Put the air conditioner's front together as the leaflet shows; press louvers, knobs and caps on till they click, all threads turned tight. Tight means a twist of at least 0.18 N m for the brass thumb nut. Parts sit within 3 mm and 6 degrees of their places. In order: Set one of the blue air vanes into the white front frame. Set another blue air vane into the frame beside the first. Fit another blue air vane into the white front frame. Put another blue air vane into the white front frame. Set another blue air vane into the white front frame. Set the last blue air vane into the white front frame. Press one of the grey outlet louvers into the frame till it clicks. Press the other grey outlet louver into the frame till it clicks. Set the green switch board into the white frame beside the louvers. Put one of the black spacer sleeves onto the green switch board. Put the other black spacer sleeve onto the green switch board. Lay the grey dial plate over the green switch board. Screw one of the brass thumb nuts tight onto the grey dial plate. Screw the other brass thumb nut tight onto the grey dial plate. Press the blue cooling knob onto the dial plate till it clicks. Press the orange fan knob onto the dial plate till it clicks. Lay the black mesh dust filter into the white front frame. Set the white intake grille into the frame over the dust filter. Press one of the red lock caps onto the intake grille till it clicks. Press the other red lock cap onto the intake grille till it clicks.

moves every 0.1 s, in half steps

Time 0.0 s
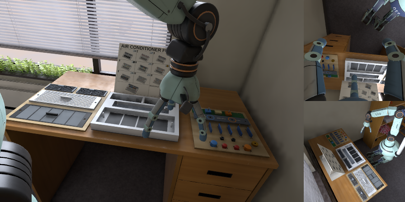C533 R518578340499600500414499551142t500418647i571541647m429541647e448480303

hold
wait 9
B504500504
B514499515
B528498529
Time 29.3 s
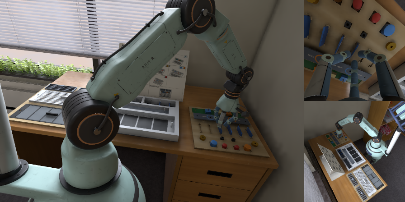C533 R589630408500600500401500511022t500481647i516509647m484510647e525514380

R503536501
R503528501501500502500
R501518502
R501508502
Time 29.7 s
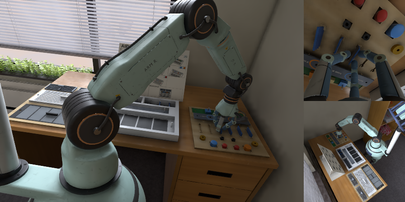C533 R589636408499600500401499511022t500481647i516509647m484510647e527517381

hold
hold
Rt500506500i496498500m504497500
hold
Rt500506500i496498500m504497500
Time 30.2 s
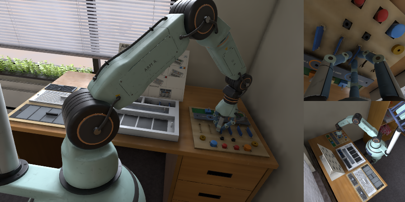C533 R589636408499600500401499511014t500486647i514508647m487507647e528518381

Rt500506500i495497500m505497500
Rt500506500m505498500
Rt500504500i495497500m505497500
Rt500500499i495497499m500500499
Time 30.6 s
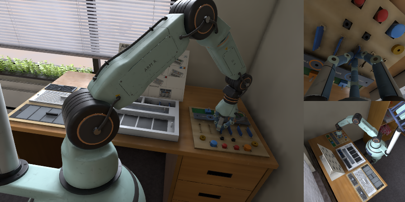C533 R589636408499600500401499511006t500489648i510507648m490506648e528518381

Ri494496499
Ri494496499
Rt500507497i497497497m506496497
Rt500511496i494495495m510493496
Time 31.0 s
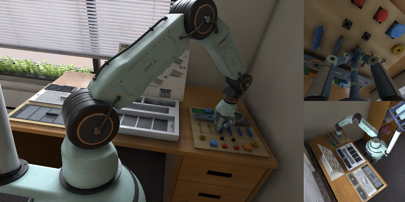C533 R589636408499600500401499511003t500489647i506505647m492506646e528518381

Rt500512495i493494494m511493495
Rm508494496
Rt500509496i493493495m507493496
Ri493492495
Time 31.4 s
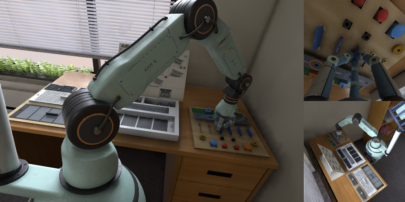C533 R589636408499600500401499511002t500490647i506505646m493505646e528518381

hold
hold
R500490500
R497476499
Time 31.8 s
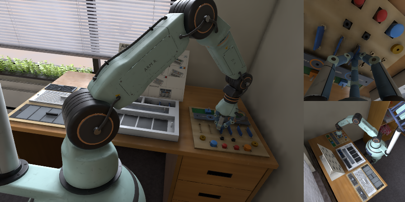C533 R589634408499600500401499511002t500490647i507505647m494505646e527517381

R494454501
R484436508500498500500t500510495i494492495m506492495
R455434523500494500500
R425446538500492500500
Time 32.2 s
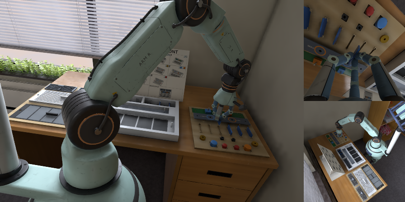C533 R582622411499600501400499508001t500490647i507505646m494505646e520509380

R405470548499490498500
R395490554500490500500
R393498555502490499500
R392500553502490499500
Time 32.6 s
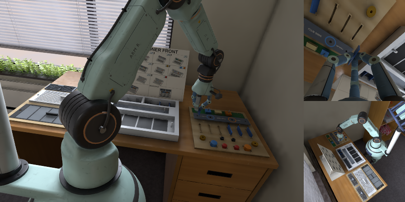C533 R559619423501600501400501500001t500490647i507505646m494505646e506501382

R392500553500490500500
R395500554500490500500
R393500555502490499500
R392500553502490499500i495492495m505492495
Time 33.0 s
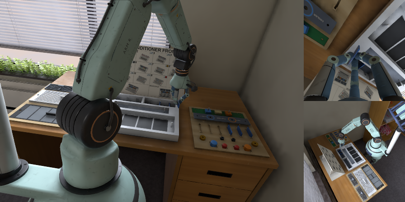C533 R536619435503600501400503493001t500490647i507505646m494505646e494497385

R391500556500488500500
R393500555500488500500
R401502550502490499500
R413508542503492501500
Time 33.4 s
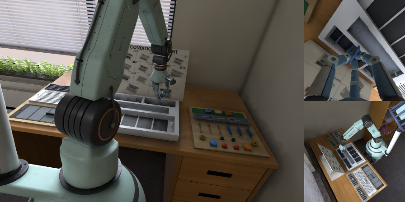C533 R514619446504600502401504485001t500490647i507505646m494505646e484496388

R431518534501494502500
R454528524500496500500
R475526513i495492496m504491496
R492520505
